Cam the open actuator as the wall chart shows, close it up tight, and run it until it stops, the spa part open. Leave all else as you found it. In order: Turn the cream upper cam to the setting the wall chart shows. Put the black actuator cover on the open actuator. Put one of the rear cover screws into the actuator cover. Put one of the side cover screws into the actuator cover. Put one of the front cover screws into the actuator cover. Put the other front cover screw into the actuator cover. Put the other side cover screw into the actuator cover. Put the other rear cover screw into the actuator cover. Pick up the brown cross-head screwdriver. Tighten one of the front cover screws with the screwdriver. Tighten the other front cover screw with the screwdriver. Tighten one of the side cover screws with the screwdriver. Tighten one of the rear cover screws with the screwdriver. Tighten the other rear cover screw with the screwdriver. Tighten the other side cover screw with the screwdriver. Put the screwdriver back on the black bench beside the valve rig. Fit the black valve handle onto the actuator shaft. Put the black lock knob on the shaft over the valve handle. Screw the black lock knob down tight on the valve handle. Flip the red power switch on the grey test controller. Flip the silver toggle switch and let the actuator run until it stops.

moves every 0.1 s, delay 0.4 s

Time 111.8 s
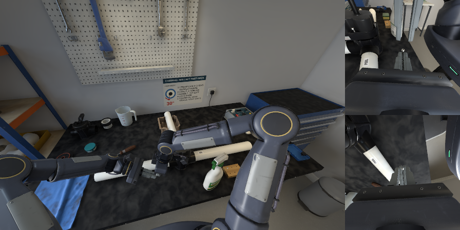C537 R481642324478598502489500401017e563551308 L477652325592537490489500401002e387576287

R500500499
R499502499501500502500
R499505499e503504504
R500506499500500502500e503504505
R499505499500500503500e502503504
R499505498
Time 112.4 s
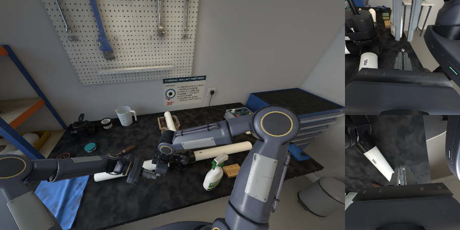C537 R481642324478598502489500401017e563551308 L478652324592537490489500401002e387576287

R499505498501500502500
R498505499501500503500
R499505499
R500505499
R499504499
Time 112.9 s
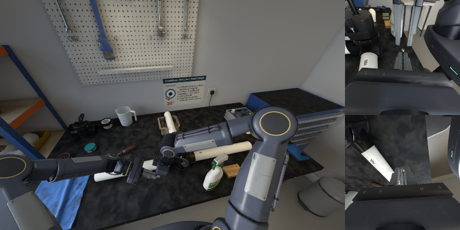C537 R481646324474597503489500401017e564552309 L478653324592537490489500401002e387576287

R499504499
R499504499
R499503499
R499502499
hold
